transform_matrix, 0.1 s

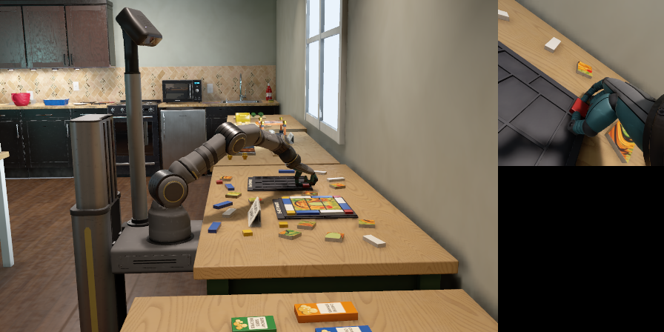R 550 409 13, 1 25 -97, 100 -5 0, 12, tips 14 23 91, 14 57 91, 5 38 53. Base. Camera 252 -1536 476, 4 98 -19, 100 -4 -1
matrix: 0.052 0.999 0.011 0.550 0.968 -0.053 0.246 0.409 0.246 -0.003 -0.969 0.013; gripper: 0.012; thumb: 0.014 0.023 0.091; index: 0.014 0.057 0.091; middle: 0.005 0.038 0.053
base: 0.000 0.000 0.000

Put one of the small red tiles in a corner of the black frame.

matrix: 0.052 0.999 0.010 0.550 0.968 -0.053 0.246 0.409 0.246 -0.003 -0.969 0.013; gripper: 0.000; thumb: 0.015 0.027 0.089; index: 0.015 0.053 0.090
